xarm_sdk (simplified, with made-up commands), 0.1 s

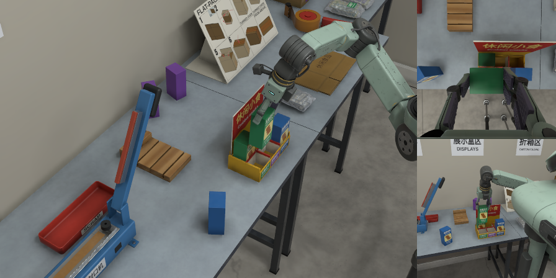R 646 152 1048, 31 -1 -95, -1 -100 0, 59. Base. Camera 127 1309 2098, 38 -63 -68, -85 -53 1
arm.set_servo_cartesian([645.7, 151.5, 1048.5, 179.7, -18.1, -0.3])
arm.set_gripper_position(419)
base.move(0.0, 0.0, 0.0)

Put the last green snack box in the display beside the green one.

arm.set_servo_cartesian([645.7, 151.6, 1048.6, 179.5, -17.7, -0.5])
arm.set_gripper_position(406)
base.move(-0.1, 0.0, 0.0)
